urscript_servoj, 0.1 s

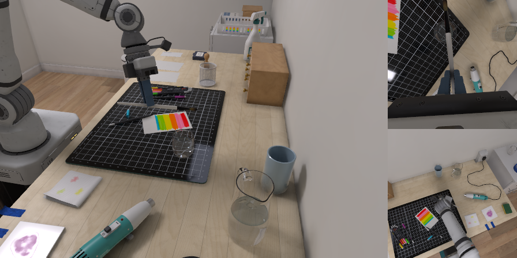R joints -6 7 107 -23 55 152, 553 -21 210, 25 -29 -92, 65 -65 39, 8. Torso joints 329. Camera 801 -666 590, -15 81 -57, 98 19 1
servoj([-0.1000, 0.1179, 1.8707, -0.3953, 0.9530, 2.6609])
rq_move(238)
set_torso([0.329])

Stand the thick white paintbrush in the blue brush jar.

servoj([-0.1116, 0.2055, 1.7148, -0.5001, 1.0293, 2.5570])
rq_move(255)
